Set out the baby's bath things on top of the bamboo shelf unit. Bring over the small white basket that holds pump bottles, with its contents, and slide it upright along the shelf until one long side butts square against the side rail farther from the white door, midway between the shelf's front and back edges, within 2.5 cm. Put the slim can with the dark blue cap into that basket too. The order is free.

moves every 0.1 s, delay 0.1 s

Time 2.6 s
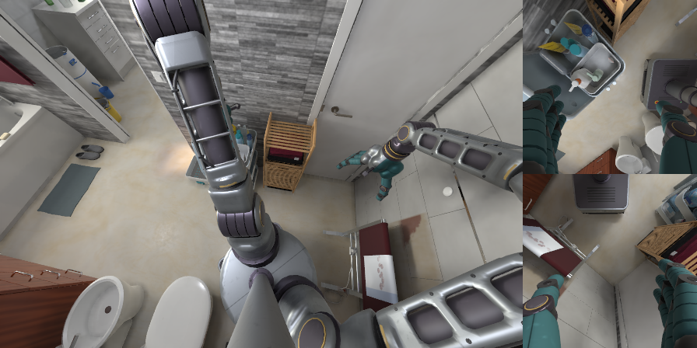C563 R627701345500600500443500582202t500381732i537616735m500616735r463616735e616556249 L447708418500600500555500417202t500620732i537383734m500383734r463383734e461537346

R500498498 L500498498
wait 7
L499500501500508500500t500496500i500504500m500504500r500504500
L498502503500518500500t500491500i500509500m500509500r500509500
L496504504500528500500t500488500i500512500m500512500r500512500
L496505506500535500500t500490500i500510500m500510500r500510500
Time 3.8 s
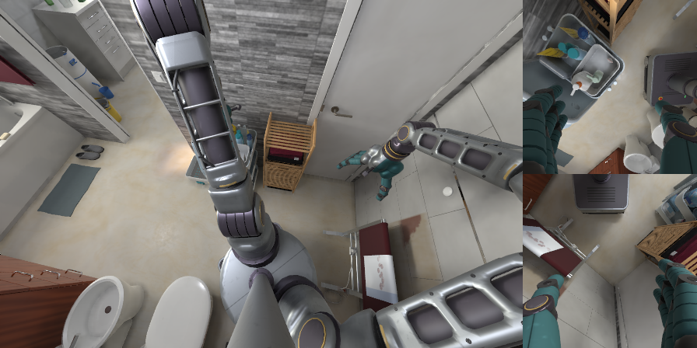C563 R627701346500600500443500582202t500381732i537616735m500616735r463616735e615556249 L446709420500600500539500408194t500613732i537391735m500391735r463391735e460538348

L496506507501539500500t500498501i500501500m500501500r500501500
L496506507501540500500t500504500i500501500m500501500r500501500
L495506507501541500500t500500499i500501500m500501500r500501500
L496507507500541500500t500496499i500503500
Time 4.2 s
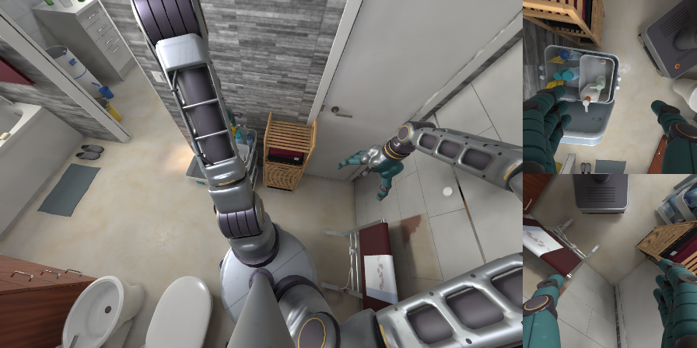C563 R627701345500600500443500582202t500381732i537616735m500616735r463616735e616556249 L445713423500600500478500402185t500610733i537396735m500396735r463396735e457541352

L496507507500541500500t500497500i500500499m500500499r500500499
L496507507501541500500t500491502i500504501m500505501r500505501
L495506506501540500500t500499500i500500499m500501500r500501500
L495506507501540500500t500497501i500503501m500502501r500502501
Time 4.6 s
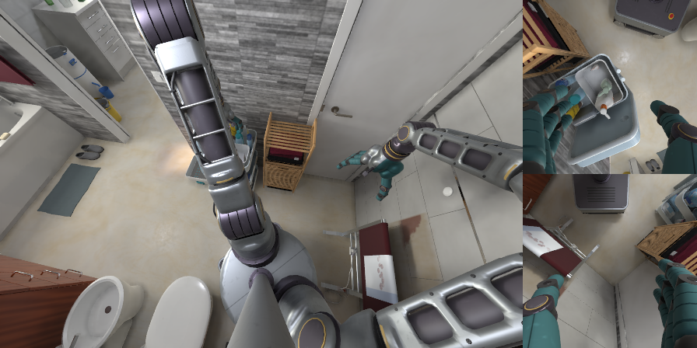C563 R627701345500600500443500582202t500381732i537616735m500616735r463616735e616556249 L444716427501600499428500430178t500605733i537398735m500398735r463398735e454545355

L496506507501540500500t500502499i500499500m500498500r500498500
L496507507501541500500
L496507508502541500500m500499499r500499499
L496507507502540500500
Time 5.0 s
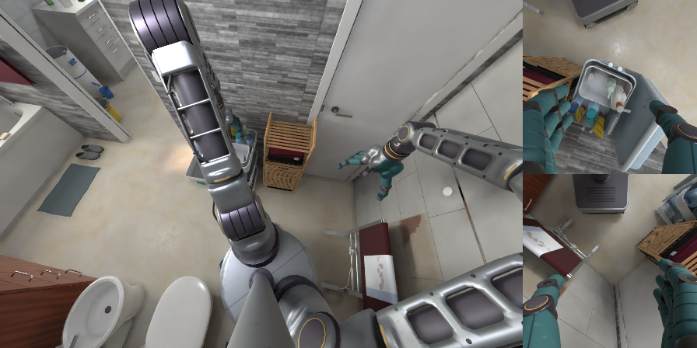C563 R627701345500600500443500582202t500381732i537616735m500616735r463616735e616556249 L442720430500600499401500488177t500604733i537399735m500398735r463398735e450549358

L496506507501540500500e484512505
L496506507501540499500e483513506
L495507507501540499500e485513506
L496507507501541499500
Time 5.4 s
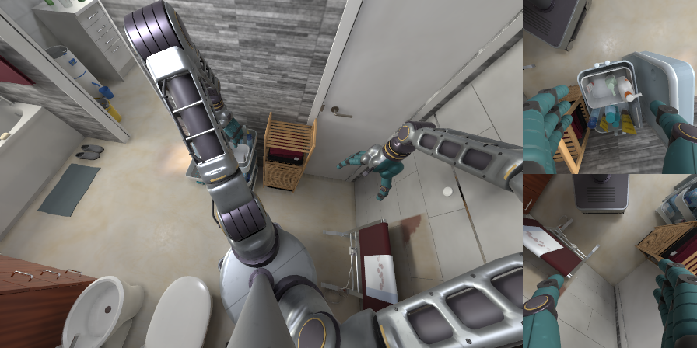C563 R628701345500600500443500582202t500381732i537616735m500616735r463616735e616556249 L440724435500600499418501557178t500605732i537399735m500398734r463398734e442555360

L497507506501541499500
L497507506502540499500
L496507506502540499500
L497508505501539500500
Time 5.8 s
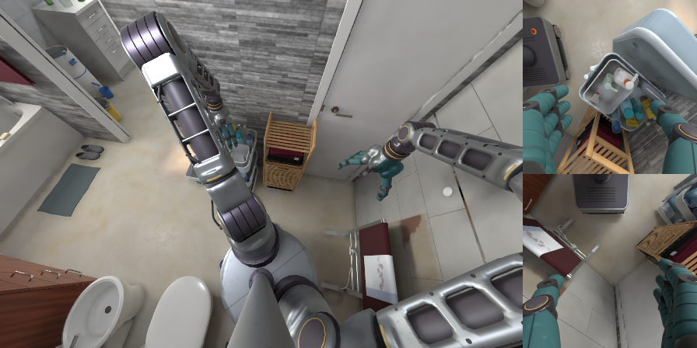C563 R628701345500600500443500582202t500381732i537616735m500616735r463616735e616556249 L439728438500600499469501595178t500605732i537399735m500398734r463398734e435560362

L498509503501530500500e481517503
L499510502501521499500e468523498
L498510502501516499500e455532494
L497518503501511499500e459537498
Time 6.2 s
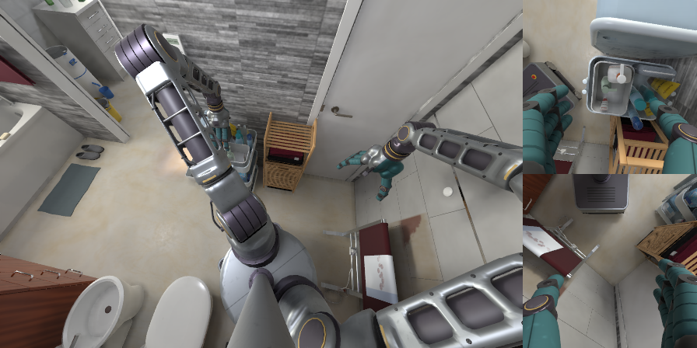C563 R627701345500600500443500582202t500381732i537616735m500616735r463616735e615556249 L438732440499600499510501599178t500605732i537399735m500398734r463398734e427566362

L497533502501505499500e475539509
L500545501e488538516
L501547500e495535518
L501539498e498528515
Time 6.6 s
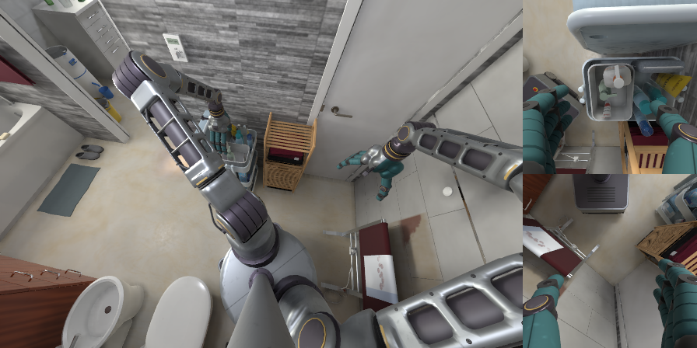C563 R628701345500600500443500582202t500381732i537616735m500616735r463616735e616556249 L437746442500600499522501598178t500605732i537399735m500398734r463398734e416582364

L500527497e499521511
L500514497
L500504498
hold
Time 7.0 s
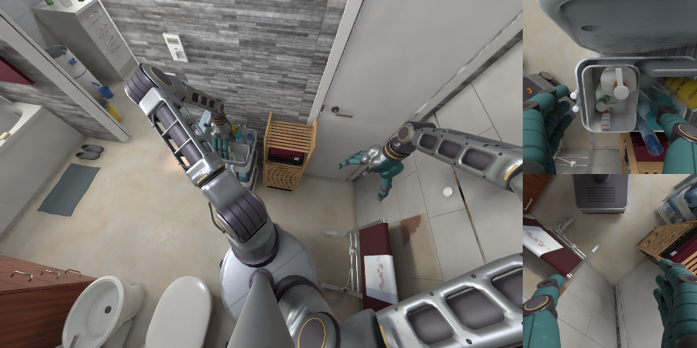C563 R628701345500600500443500582202t500381732i537616735m500616735r463616735e616556249 L437760442501600499521501598178t500605732i537399735m500398734r463398734e415591368

hold
hold
hold
hold
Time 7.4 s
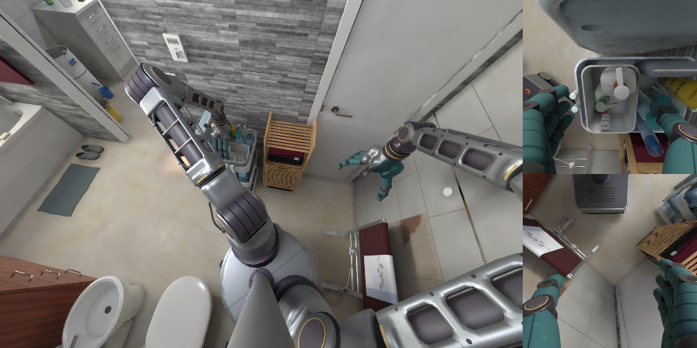C563 R628701345500600500443500582202t500381732i537616735m500616735r463616735e616556249 L437760442500600500521500598178t500605732i537399735m500398734r463398734e415591368

L499496498
L499496497
hold
hold
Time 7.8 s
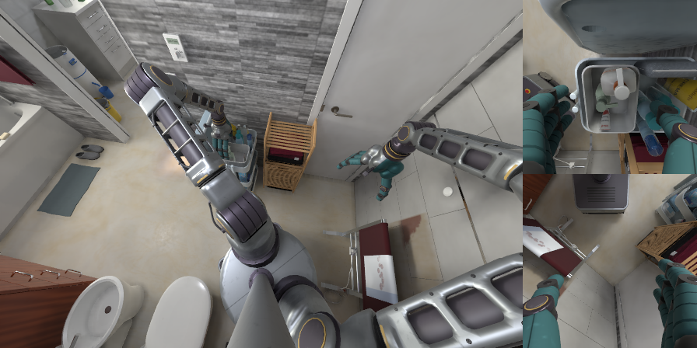C563 R628701345500600500443500582202t500381732i537616735m500616735r463616735e616556249 L437759441500600500521500598178t500605732i537399735m500398734r463398734e415590368

hold
hold
L500498499
hold
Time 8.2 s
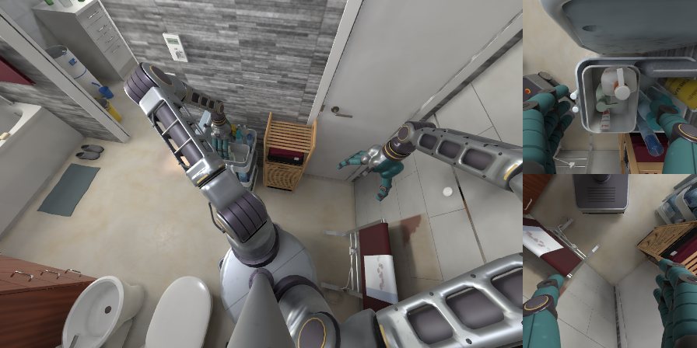C563 R628701345500600500443500582202t500381732i537616735m500616735r463616735e616556249 L437759441500600500521500598178t500605732i537399735m500398734r463398734e415590368

hold
hold
hold
hold
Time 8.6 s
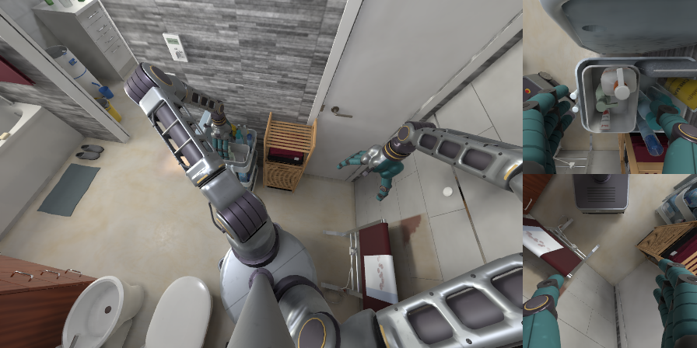C563 R628701345500600500443500582202t500381732i537616735m500616735r463616735e616556249 L437759441500600500521500598178t500605732i537399735m500398734r463398734e415590368

hold
hold
hold
hold
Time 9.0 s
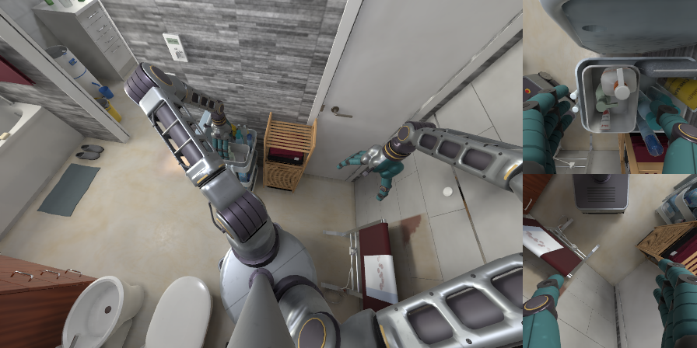C563 R628701345500600500443500582202t500381732i537616735m500616735r463616735e616556249 L437759441500600500521500598178t500605732i537399735m500398734r463398734e415590368

hold
hold
L499506499
L499516500
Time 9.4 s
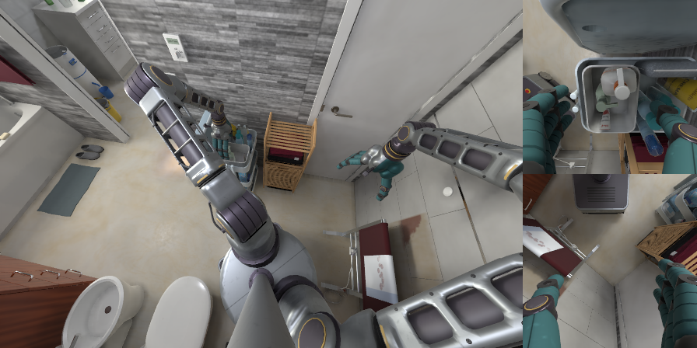C563 R628701345500600500443500582202t500381732i537616735m500616735r463616735e616556249 L437760441500600500521500598178t500605732i537399735m500398734r463398734e415591369

L498523500
L498524501501499500500
L499522500
L500519499
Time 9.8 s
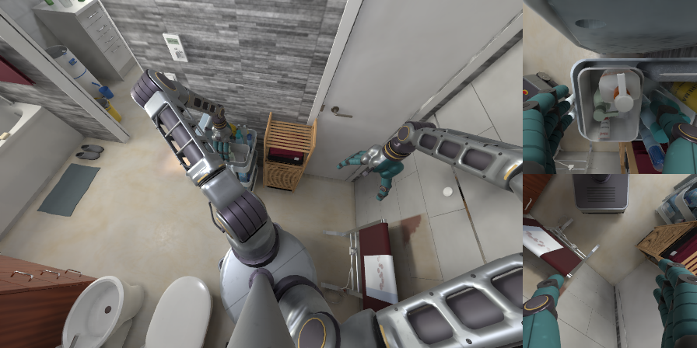C563 R628701345500600500443500582202t500381732i537616735m500616735r463616735e616556249 L436769442501600499520501598178t500605732i537399735m500398734r463398734e414598371

L499515499
L499513498
L500510499
L500506499
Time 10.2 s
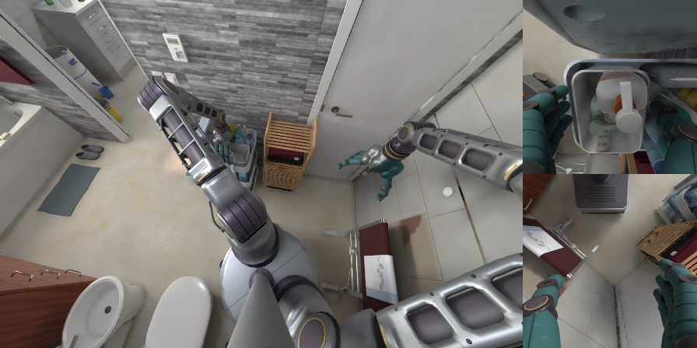C563 R628701345500600500443500582202t500381732i537616735m500616735r463616735e616556249 L436778442501600499520501598178t500605732i537399735m500398734r463398734e414605374

L500505499
L500505499
hold
L500499498501500500500
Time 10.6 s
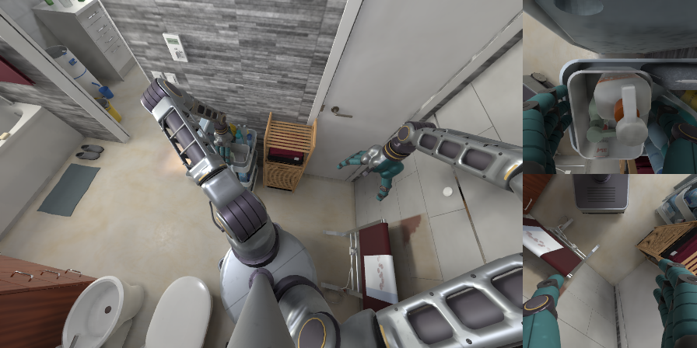C563 R628701345500600500443500582202t500381732i537616735m500616735r463616735e616556249 L436781442500600500520500598178t500605732i537399735m500398734r463398734e415607375

hold
hold
hold
hold
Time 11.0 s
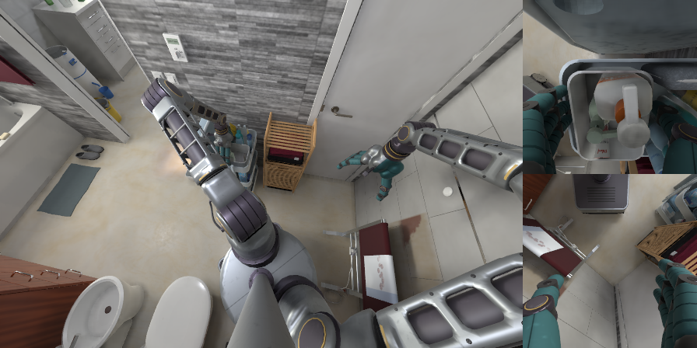C563 R628701345500600500443500582202t500381732i537616735m500616735r463616735e616556249 L436781442500600500520500598178t500605732i537398735m500398734r463398734e415607375

hold
Lt500497500i500502500m500504501r500503501
Lt500491499i500508499m500509500r500509500
Lt500488500i500499500m500513500r500512500
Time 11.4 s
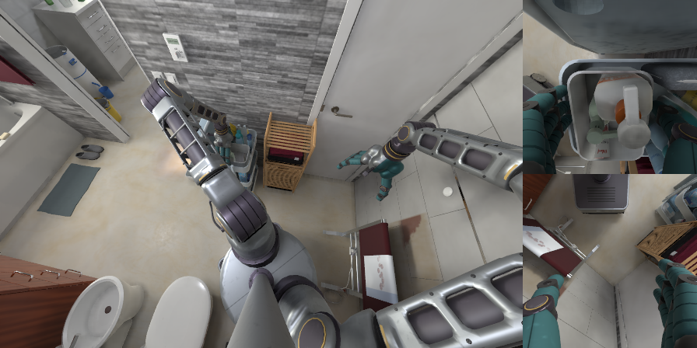C563 R628701345500600500443500582202t500381732i537616735m500616735r463616735e616556249 L436781442500600500520500598177t500604732i537398735m500399734r463399734e415607375

Li500498500m500499500r500499500
Lt500498502i500503501m500502501r500501501
Lt500491503i500510501m500507502r500506502
L500498498t500483503i500513502m500513502r500513502
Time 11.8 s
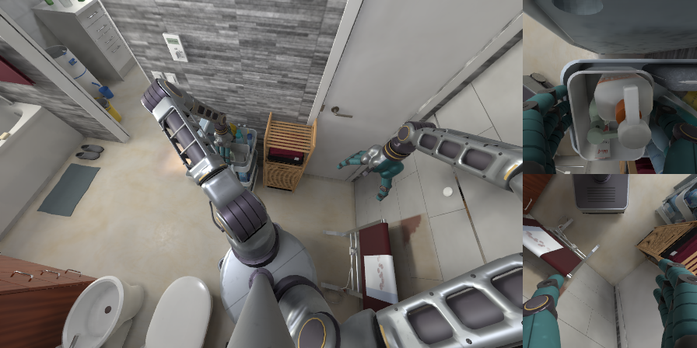C564 R628701345500600500443500582202t500381732i537616735m500616735r463616735e616556249 L436781442500600500520500598169t500598732i537401735m500401734r463401734e415607375

Lt500479503i500513502m500513502
Lt500478502i500514502m500514502r500513502
hold
hold
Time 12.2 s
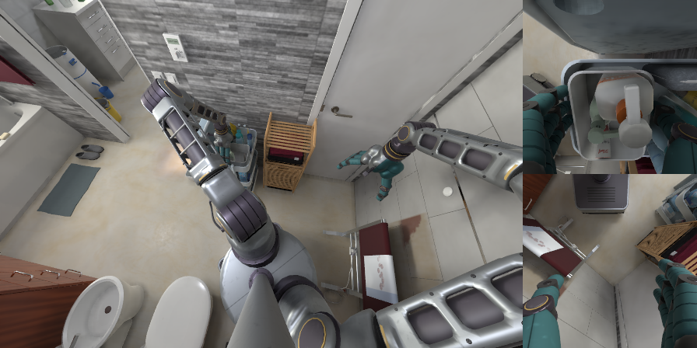C563 R628701345500600500443500582202t500381732i537616735m500616735r463616735e616556249 L436781442500600500520500598167t500598733i537402735m500402734r463402735e415607375

hold
hold
hold
hold
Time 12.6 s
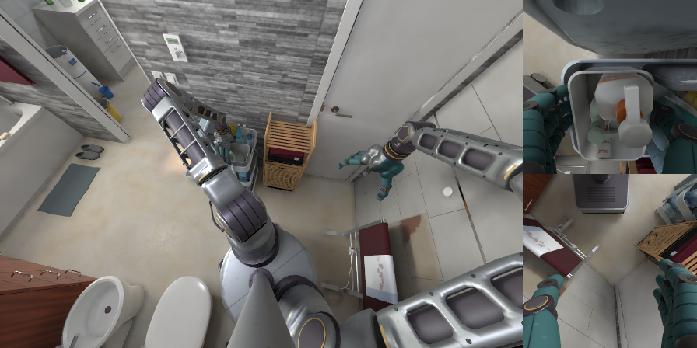C563 R628701345500600500443500582202t500381732i537616735m500616735r463616735e616556249 L436781442500600500520500598167t500598733i537402735m500402734r463402735e415607375

hold
hold
hold
hold
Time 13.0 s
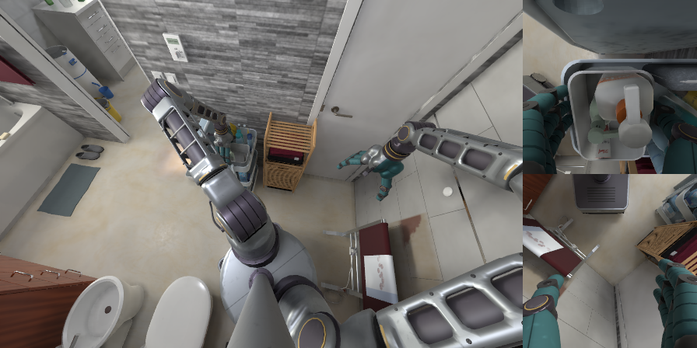C563 R628701345500600500443500582202t500381732i537616735m500616735r463616735e616556249 L436781442500600500520500598167t500598733i537402735m500402734r463402735e415607375

hold
hold
hold
hold
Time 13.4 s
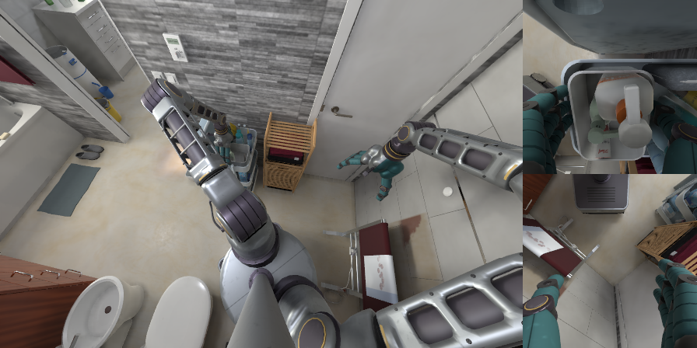C563 R628701345500600500443500582202t500381732i537616735m500616735r463616735e616556249 L436781442500600500520500598167t500598733i537402735m500402734r463402735e415607375

hold
hold
hold
hold
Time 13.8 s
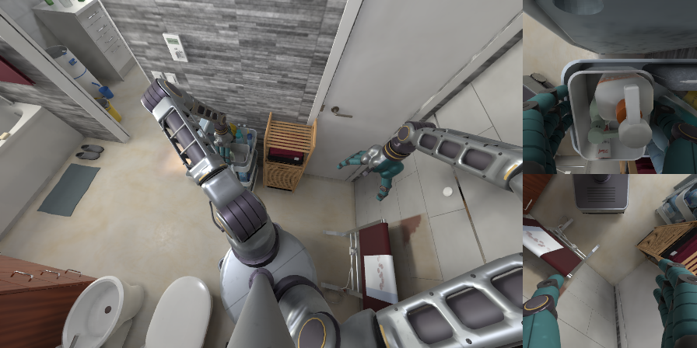C563 R628701345500600500443500582202t500381732i537616735m500616735r463616735e616556249 L436781442500600500520500598167t500598733i537402735m500402734r463402735e415607375

hold
hold
hold
hold
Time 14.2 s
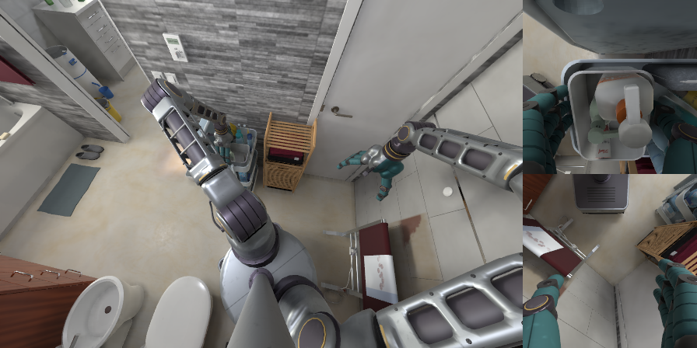C563 R628701345500600500443500582202t500381732i537616735m500616735r463616735e616556249 L436781442500600500520500598167t500598733i537402735m500402734r463402735e415607375

hold
hold
hold
hold
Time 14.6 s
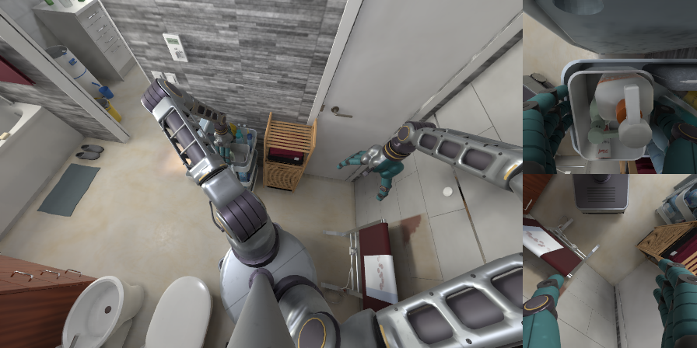C563 R628701345500600500443500582202t500381732i537616735m500616735r463616735e616556249 L436781442500600500520500598167t500598733i537402735m500402734r463402735e415607375

hold
hold
hold
hold
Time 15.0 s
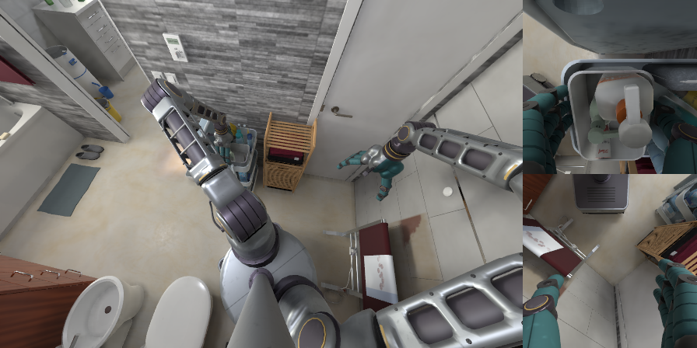C563 R628701345500600500443500582202t500381732i537616735m500616735r463616735e616556249 L436781442500600500520500598167t500598733i537402735m500402734r463402735e415607375

hold
hold
hold
hold
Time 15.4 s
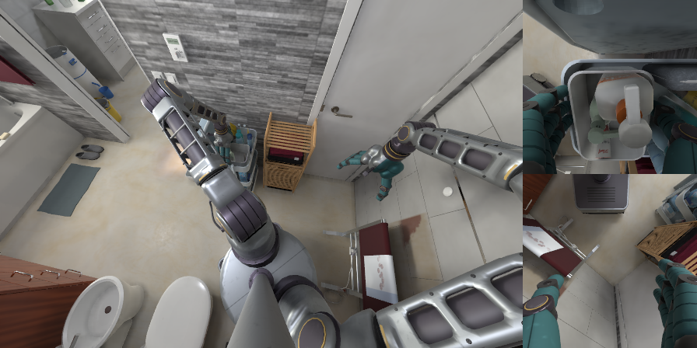C563 R628701345500600500443500582202t500381732i537616735m500616735r463616735e616556249 L436781442500600500520500598167t500598733i537402735m500402734r463402735e415607375

hold
hold
hold
hold
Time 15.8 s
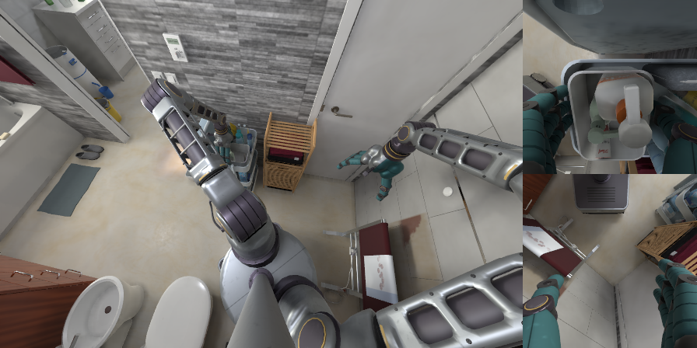C563 R628701345500600500443500582202t500381732i537616735m500616735r463616735e616556249 L436781442500600500520500598167t500598733i537402735m500402734r463402735e415607375

hold
hold
hold
hold
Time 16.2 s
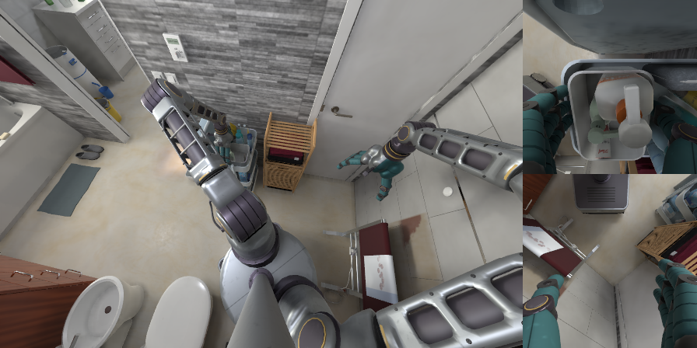C563 R628701345500600500443500582202t500381732i537616735m500616735r463616735e616556249 L436781442500600500520500598167t500598733i537402735m500402734r463402735e415607375

hold
L500497499
L500489499
L500480499
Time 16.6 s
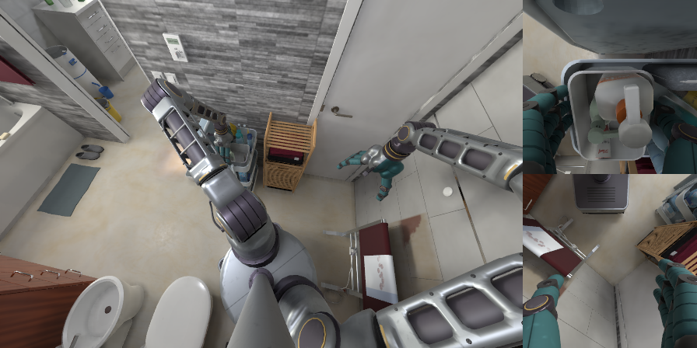C563 R628701345500600500443500582202t500381732i537616735m500616735r463616735e616556249 L436781442500600500520500598167t500598733i537402735m500403735r463403735e415606374

L499471497t500479502i500512501m500511501r500511501
L500466498e498482492
L500468499t500479501m500512501e498486493
L500479498t500486499i500508500m500508500r500508500e499493496
